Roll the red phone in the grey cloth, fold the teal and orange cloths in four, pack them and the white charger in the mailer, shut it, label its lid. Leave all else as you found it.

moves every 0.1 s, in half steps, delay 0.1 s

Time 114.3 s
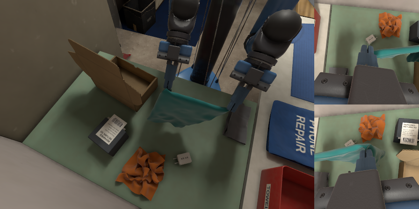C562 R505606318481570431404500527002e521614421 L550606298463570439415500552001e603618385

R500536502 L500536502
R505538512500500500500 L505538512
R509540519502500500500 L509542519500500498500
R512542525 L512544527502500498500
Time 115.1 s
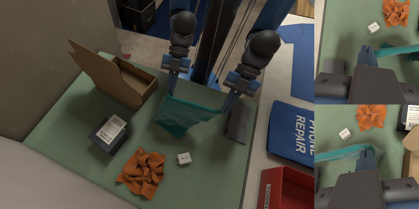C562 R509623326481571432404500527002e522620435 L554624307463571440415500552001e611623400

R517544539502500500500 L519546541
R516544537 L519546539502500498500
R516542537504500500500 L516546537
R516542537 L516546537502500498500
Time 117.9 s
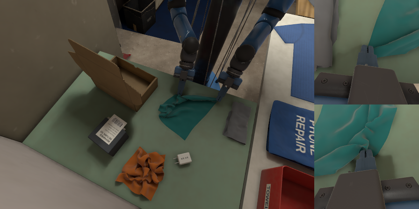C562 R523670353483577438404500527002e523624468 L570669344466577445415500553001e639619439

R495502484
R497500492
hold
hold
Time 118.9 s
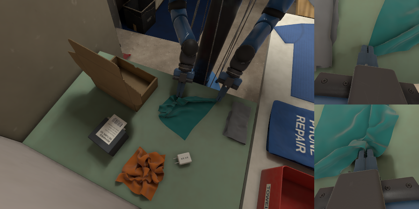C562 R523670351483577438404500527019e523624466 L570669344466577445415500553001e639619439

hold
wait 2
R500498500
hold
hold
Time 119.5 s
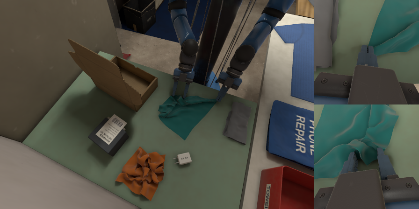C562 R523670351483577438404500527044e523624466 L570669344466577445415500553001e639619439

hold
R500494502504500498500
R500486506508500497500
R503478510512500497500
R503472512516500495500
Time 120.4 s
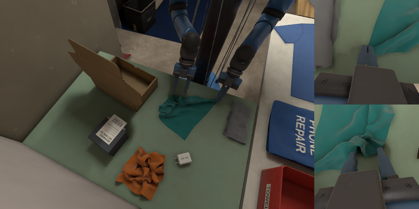C562 R524662354486587452404500528044e524624460 L570669344466577445415500553001e639619439

R507470514529504490500
R509470513530504492500
R509476509524504492500
R505482508518504495500
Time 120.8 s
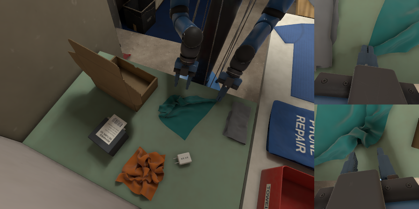C562 R526655357492596474405500531044e525623447 L570669344466577445415500553001e639619439

R502490504
hold
hold
R501502480500496500497
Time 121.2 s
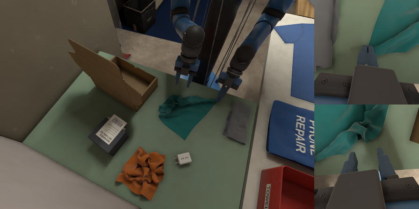C562 R526653358493598480405500532044e525622444 L570669344466577446415500553001e639619439

R501506454500490500497
R502508432500486500500 L500500498
R503510420500484500500
R503512418500484500500
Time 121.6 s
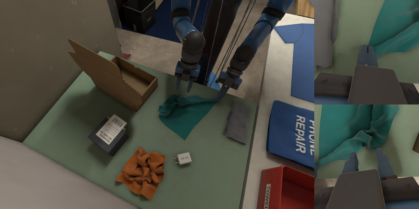C562 R526654349494598480403500526041e525621437 L570669344466577445415500553001e639619439

R503514422500482500500
R503514428498482500500
R504514432498484498500
R506516437500484498500
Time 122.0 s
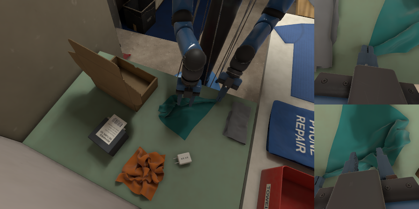C562 R527658330497598480401500512041e525613418 L570669344466577445415500553001e639619439

R506518439500486500500
R504520444500488500500
R507522445500488500500
R507524449500488500500
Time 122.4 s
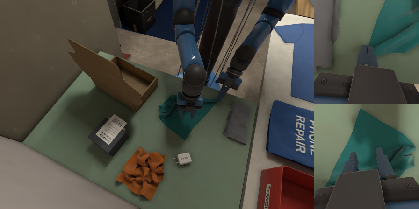C562 R528662318500598481400500503041e525607409 L570669344466577445415500553001e639619439

R507522455500488500500
R504518468500490500500
R503512480500492500500
R501506490
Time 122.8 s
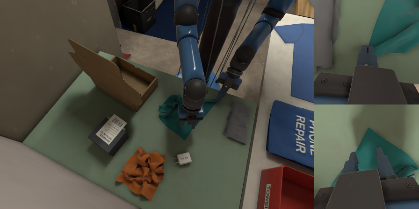C562 R529667308501598482400500493041e526597397 L570669344466577446415500553001e639619439

R502502498
hold
hold
R494504492494498500500
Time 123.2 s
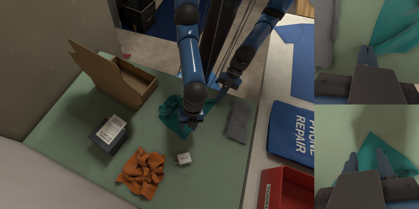C562 R530668307502598482400500492041e526596397 L570669344466577445415500553001e639619439

R487508485490496499500
R485512481488494499500
R485514479486492499500
R489512485486492499500
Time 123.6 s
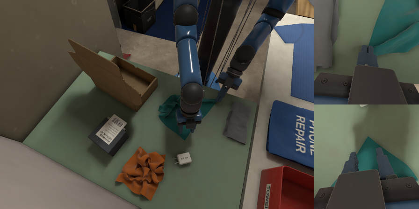C562 R527670304503597474401500489041e524597397 L570669344466577446415500553001e639619439

R495512492490496499500
R500512496
R500510498
R500508498
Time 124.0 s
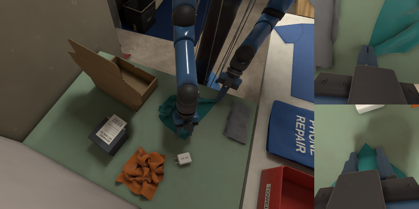C562 R526672302504595469401500486041e523597397 L570669344466577445415500553001e639619439

R500506498
hold
hold
hold
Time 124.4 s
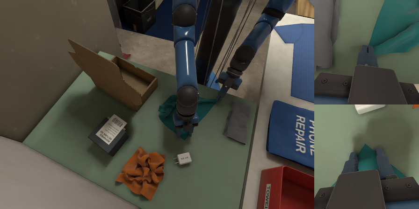C562 R526673301504595469401500486041e523596397 L570669344466577445415500553001e639619439

R500502500
R500504500
R500506502
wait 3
R500506500502498500490
R500506500500498500490
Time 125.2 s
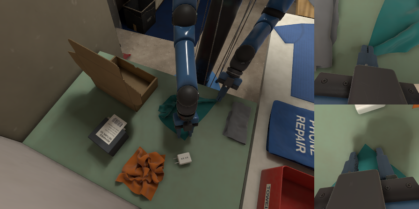C562 R526673301504595469401500486041e523596396 L570669344466577445415500553001e639619439

R500508502500500500490
R500508502
hold
R500506502500500500490
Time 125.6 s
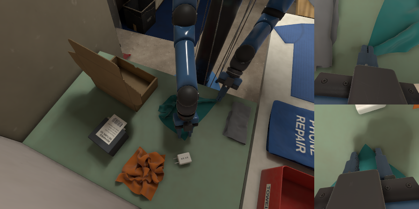C562 R526673301505595469401500485031e523596396 L570669344466577445415500553001e639619439

R500506502500500500490
R500508502502500500490
R500508502502500500490
R500508502500500500490
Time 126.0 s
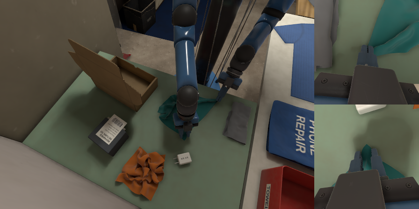C562 R526673301505595469401500485022e523596396 L570669344466577445415500553001e639619439

hold
R500506502502500500493
R498508502502500500494
R498508502500500500494
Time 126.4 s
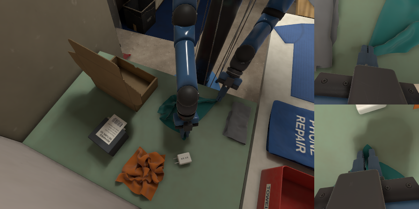C562 R526673301505595469401500485012e523596396 L570669344466577445415500553001e639619439

R498506502500502500494
hold
R500508502
hold
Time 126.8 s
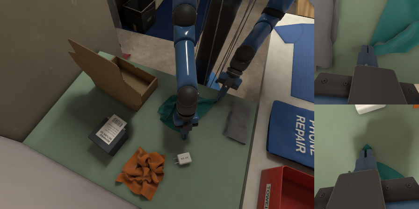C562 R526673301505595469401500486003e523596397 L570669344466577445415500553001e639619439

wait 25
R500510502
hold
R500508502
hold
hold
hold
hold
hold
hold
hold
hold
hold
hold
hold
hold
hold
hold
hold
hold
hold
R500504502
R500500502 L498498500500502498500
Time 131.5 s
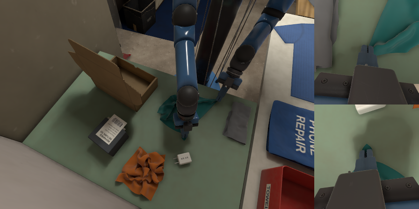C562 R526673301504595469401500486003e524596396 L570669344466577445415500553001e639619439

R500492502502502500500 L498494498500506498500
R498484504 L496492496500506500500
R498476504500502500500 L496488496500506500500
R498474506500506502500 L496484496498508500500
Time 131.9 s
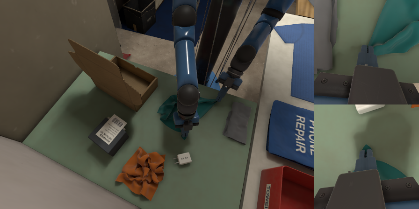C562 R526670302504595470401500487003e524598398 L570667343464577447417500556001e638619439

R497470508496512502500 L495480492496516498500
R493466510494518502500 L497476488494524498500
R483462515492524503500 L499466484494528498500
R475458518492528503500 L499456480492530499500
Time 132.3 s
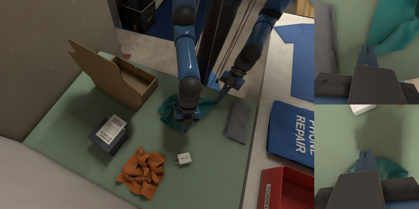C562 R524663304498594465400498501003e524604405 L569662341457575450427503569001e634620439

R469456522492528503500 L499452478492530497500
R467454524490528503500 L499450478490532497500
R471454524490528503500 L495452478490532497500
R473456524490526501500 L493456478488530495500
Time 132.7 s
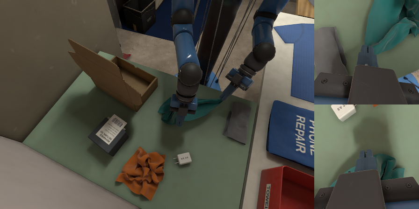C562 R517653309489591460402498522003e524609412 L568651336447573457446510583001e628622435

R475458522490526499500 L491458479488528493500
R477460519488528497500 L489458479486528493500
R477458519488528495500 L488458477486528493500
R477458521488526495500 L488460477486528493500
